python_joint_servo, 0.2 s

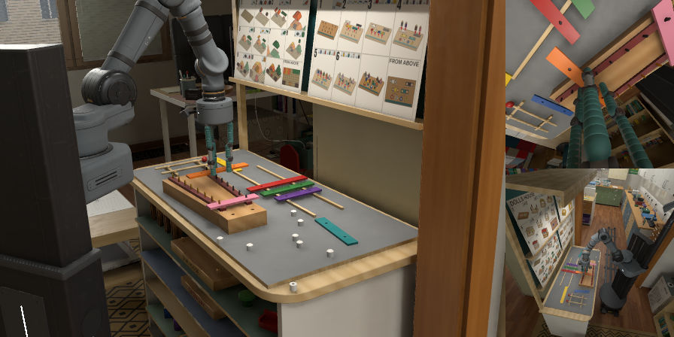R joints -9 33 31 125 -8 28 4, 493 -104 96, 0 -1 -100, -57 -82 0, 41. Torso joints 765. Base. Camera -839 -883 586, 85 43 -31, 44 -90 -4
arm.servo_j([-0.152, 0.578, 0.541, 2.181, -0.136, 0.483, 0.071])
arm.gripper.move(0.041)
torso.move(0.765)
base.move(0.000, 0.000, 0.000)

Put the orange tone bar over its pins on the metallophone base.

arm.servo_j([-0.236, 0.575, 0.520, 2.241, -0.115, 0.444, 0.158])
arm.gripper.move(0.031)
